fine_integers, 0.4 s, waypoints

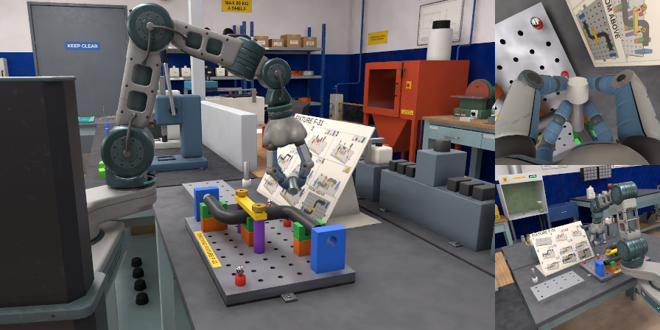R 201 -505 144, 0 -18 -98, -83 -55 11, 36, tips 0 -30 157, 31 0 158, 0 25 156, -24 0 155. Base. Camera -761 -293 401, 97 -10 -22, -11 -99 -1
20105,-50533,14419,26244,-13984,1257,3611,0,-2991,15712,3121,0,15762,0,2520,15553,-2367,0,15519,0,0,0

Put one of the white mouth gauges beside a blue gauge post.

29274,-37336,14508,28760,-11318,-116,2163,0,-1084,14870,120,-250,14261,200,720,14651,-770,-300,14718,-3,0,3
